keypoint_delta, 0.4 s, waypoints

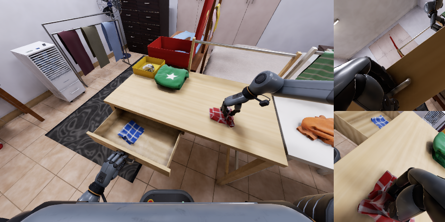R 340 488 382, 20 97 -15, -89 24 39, 0, tips 17 44 121, 25 60 124, 6 57 124, -13 53 121. L -219 610 185, 36 57 74, -23 82 -52, 22, tips 17 -27 124, 25 -66 125, 6 -66 125, -14 -66 121. Base. Head 0 50. Camera 1311, 0 77 64, 100 0 0

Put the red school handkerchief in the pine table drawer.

R499502501501499500501499500t503517492i499485494m500494498r500502500 L500500500499504498501497503t500500500i500500500m500499500r500500500 B500500500
